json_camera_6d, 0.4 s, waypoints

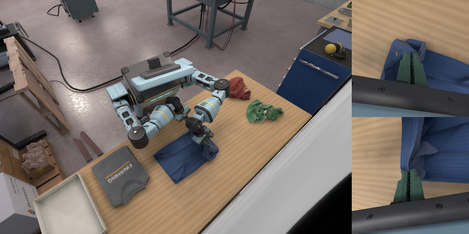R 93 33 1229, 54 60 59, -63 75 -18, 3. L 201 166 1128, 49 60 64, -65 73 -18, 3. Base. Camera 1207, -3 -60 -80
{"right": {"position": [0.093, 0.033, 1.229], "rotation": [0.551, 0.274, -0.788, -0.634, 0.751, -0.182], "gripper": 0.003}, "left": {"position": [0.201, 0.166, 1.128], "rotation": [0.576, 0.326, -0.750, -0.655, 0.733, -0.184], "gripper": 0.003}, "base": [0.000, 0.000, 0.000]}

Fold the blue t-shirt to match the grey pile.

{"right": {"position": [0.055, 0.087, 1.252], "rotation": [0.562, 0.310, -0.767, -0.621, 0.770, -0.144], "gripper": 0.000}, "left": {"position": [0.162, 0.219, 1.152], "rotation": [0.581, 0.337, -0.741, -0.645, 0.745, -0.167], "gripper": 0.004}, "base": [0.000, 0.000, 0.000]}
